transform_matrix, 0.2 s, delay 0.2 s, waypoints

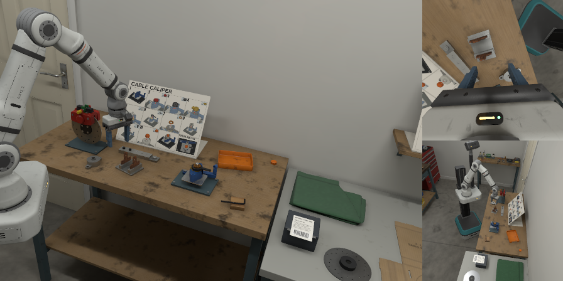R 433 272 136, 1 0 -100, -87 -50 -1, 70. Base. Camera 379 -1023 852, 29 83 -47, 95 -28 10
matrix: 0.502 -0.865 0.006 0.433 -0.865 -0.502 0.001 0.272 0.002 -0.005 -1.000 0.136; gripper: 0.070
base: 0.000 0.000 0.000

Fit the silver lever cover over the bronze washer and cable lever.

matrix: 0.493 -0.870 0.000 0.350 -0.870 -0.493 -0.002 0.315 0.002 0.001 -1.000 0.094
